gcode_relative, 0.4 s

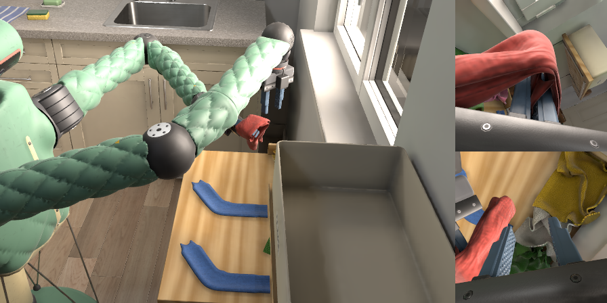R 677 458 269, 0 0 -100, 58 81 0, 42. L 654 339 246, 86 -51 3, -36 -57 74, 4. Camera 897 -750 933, -23 79 -56, 96 29 3

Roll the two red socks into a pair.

T1 G91 G1 X6.9 Y-3.8 Z47.8 A-0.1 B0.1 C0.0 S50.5
T2 G91 G1 X-0.5 Y-2.4 Z0.1 A10.7 B-9.4 C-0.7 S0.3
